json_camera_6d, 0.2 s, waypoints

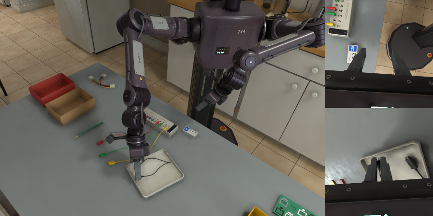R -87 241 915, 4 98 22, -15 -21 97, 7. L 172 -17 1095, -43 43 79, 60 -52 61, 52. Camera 832, 3 -74 -67
{"right": {"position": [-0.087, 0.241, 0.915], "rotation": [-0.988, 0.074, -0.139, -0.151, -0.208, 0.966], "gripper": 0.007}, "left": {"position": [0.172, -0.017, 1.095], "rotation": [-0.675, -0.737, 0.035, 0.600, -0.522, 0.606], "gripper": 0.052}}

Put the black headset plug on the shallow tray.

{"right": {"position": [-0.088, 0.248, 0.922], "rotation": [-0.987, 0.084, -0.139, -0.154, -0.204, 0.967], "gripper": 0.019}, "left": {"position": [0.172, -0.016, 1.095], "rotation": [-0.674, -0.738, 0.034, 0.602, -0.522, 0.604], "gripper": 0.052}}
